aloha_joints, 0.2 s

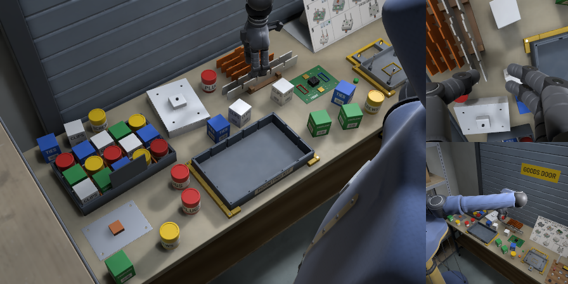R joints 108 74 -128 107 -68 -1 -17, 611 -596 175, 0 1 -100, -74 67 1, 42, tips 0 -39 177, 15 25 178, -15 25 178. Torso joints 908. Base. Camera 125 452 1268, 32 -52 -79, -85 -52 0
[1.878, 1.291, -2.238, 1.859, -1.187, -0.017, -0.304, 0.27, 0.000, -0.039, 0.177, 0.015, 0.025, 0.178, -0.015, 0.025, 0.178, 0.908, 0.000, 0.000, 0.000]

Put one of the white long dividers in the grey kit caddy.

[1.845, 1.308, -2.265, 1.766, -1.125, -0.011, -0.549, 0.14, 0.000, -0.027, 0.177, 0.015, 0.014, 0.178, -0.015, 0.014, 0.178, 0.911, 0.000, 0.000, 0.000]
